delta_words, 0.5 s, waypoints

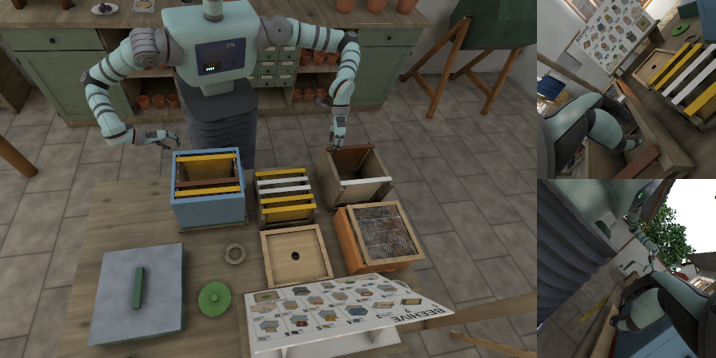R -316 817 705, 46 88 12, 85 -48 22, 30, tips 12 17 105, 18 60 105, 4 60 106. L 311 743 693, -1 100 -1, -17 1 99, 26, tips 12 -20 105, 17 -59 105, 3 -59 105. Base. Camera 985, 7 82 57, 100 -8 0

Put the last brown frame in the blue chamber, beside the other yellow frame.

R right 0 open 1t500500500i499500500m500500500 L right 98 down 22 away 42 tipaway 0 close 1t500500500m500500500 B500500500
